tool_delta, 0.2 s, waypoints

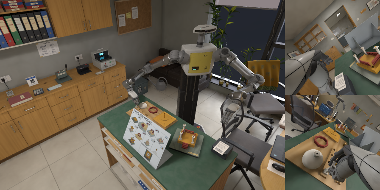R -124 1104 1490, 0 100 0, 65 0 -76, 3, tips 18 46 131, 26 66 134, 6 66 130, -11 43 71. L 602 951 1012, -29 91 -30, 62 42 66, 104, tips 9 10 133, 25 -112 135, 6 -113 135, -11 -113 131. Base. Camera 1183, -3 56 83, 100 5 0

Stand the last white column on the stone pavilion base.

R500500497500500500497t502511495i499494498m500495498r500500500 L500500500t500500500i500500500m500500500 B500500500
